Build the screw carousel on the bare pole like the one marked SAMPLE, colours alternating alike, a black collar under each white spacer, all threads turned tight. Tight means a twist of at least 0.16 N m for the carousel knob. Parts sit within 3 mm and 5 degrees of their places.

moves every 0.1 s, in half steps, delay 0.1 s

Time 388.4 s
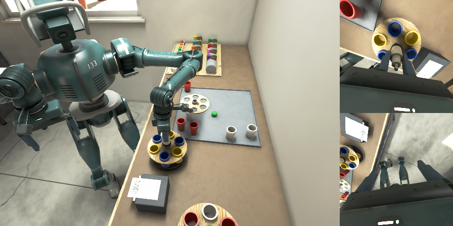C544 R407616343501600499411500454110e334574340 L489660377500600500503500400031e522610445

hold
L500500500500500500512
hold
hold
L500500500
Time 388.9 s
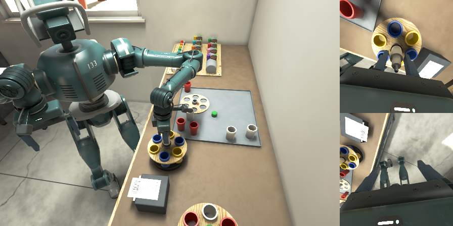C544 R407616343501600499411500454110e334574340 L489660377500600500503500400043e522610445

L502484500
Re500500500 L506456501e500476502
L519434507500500500506
L539428521
L558450544
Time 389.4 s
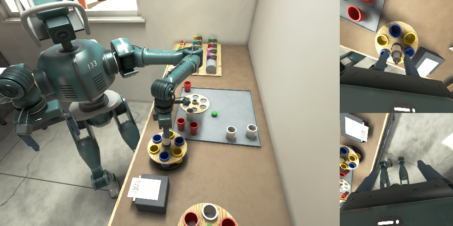C544 R407616343501600499411500454110e334574340 L493649379500600500503500400049e523605448

L570488570
L568522592
L560538603
L555544610
L549544611
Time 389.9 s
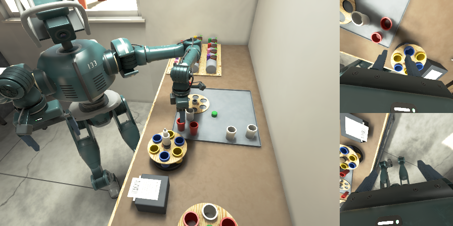C544 R407616343501600499411500454110e334574340 L510653403500600500503500400049e522608477

L544544615
L539544618
L538544616
L537546618e432496606
L535544617e428498594
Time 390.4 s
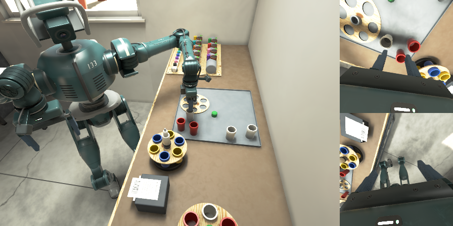C544 R407616343501600499411500454110e334574340 L520665434500600500503500400049e508607508

L533544619e421496588
L532544615e426490569
L530546612e430490557
L525546597e445492540
L517544570500500500500e466496523
